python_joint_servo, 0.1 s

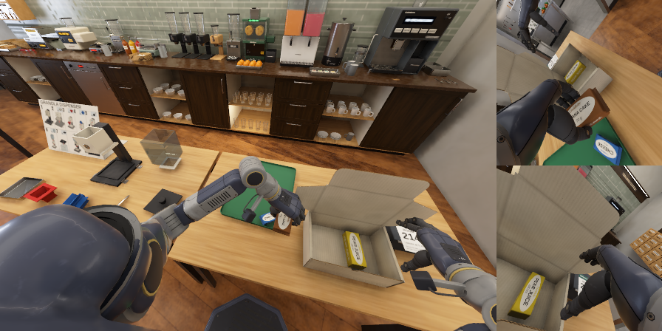R joints 16 5 20 129 32 -86 -29, 426 -299 203, 34 3 -94, 94 8 34, 96, tips 15 -12 123, 21 106 124, 4 106 125, -13 107 122, -28 104 102. L joints 37 41 -68 108 60 -84 -41, 404 24 151, 17 0 -99, -1 100 0, 50, tips 16 -15 125, 21 -80 125, 4 -79 125, -13 -79 121, -28 -76 109. Torso joints 616. Base. Camera 107 32 680, 65 27 -71, 39 -92 0
right.servo_j([0.286, 0.086, 0.342, 2.257, 0.563, -1.499, -0.504])
right.gripper.move(0.096)
right.move_thumb(0.015, -0.012, 0.123)
right.move_index(0.021, 0.106, 0.124)
right.move_middle(0.004, 0.106, 0.125)
right.move_ring(-0.013, 0.107, 0.122)
right.move_little(-0.028, 0.104, 0.102)
left.servo_j([0.644, 0.713, -1.183, 1.886, 1.052, -1.462, -0.710])
left.gripper.move(0.050)
left.move_thumb(0.016, -0.015, 0.125)
left.move_index(0.021, -0.080, 0.125)
left.move_middle(0.004, -0.079, 0.125)
left.move_ring(-0.013, -0.079, 0.121)
left.move_little(-0.028, -0.076, 0.109)
torso.move(0.616)
base.move(0.000, 0.000, 0.000)

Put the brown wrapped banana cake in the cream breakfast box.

right.servo_j([0.287, 0.087, 0.342, 2.259, 0.564, -1.501, -0.504])
left.servo_j([0.457, 0.764, -1.175, 1.819, 0.971, -1.380, -0.547])
left.gripper.move(0.035)
left.move_thumb(0.015, -0.036, 0.121)
left.move_index(0.021, -0.069, 0.124)
left.move_middle(0.004, -0.072, 0.124)
left.move_ring(-0.012, -0.076, 0.121)
left.move_little(-0.027, -0.076, 0.109)
